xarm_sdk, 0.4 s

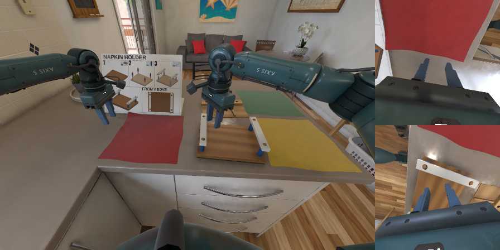R 490 -135 1027, -1 0 -100, 93 36 -1, 38. L 571 259 1010, -1 1 -100, -98 19 1, 40. Base. Head -5 40. Camera 114 -8 1328, 77 -7 -64, -9 -100 0
right.set_servo_cartesian([490.3, -135.2, 1026.8, -179.4, -0.1, 111.0])
right.set_gripper_position(291)
left.set_servo_cartesian([571.2, 259.3, 1009.6, 179.6, 0.3, -101.2])
left.set_gripper_position(312)
base.move(0.0, 0.0, 0.0)
head.move(-5.2, 39.6)

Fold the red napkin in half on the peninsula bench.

right.set_servo_cartesian([531.2, -39.8, 1025.1, -179.6, -0.4, 88.4])
left.set_servo_cartesian([586.7, 257.6, 974.5, 179.7, 0.4, -101.2])
left.set_gripper_position(296)
base.move(0.0, 0.1, 0.0)
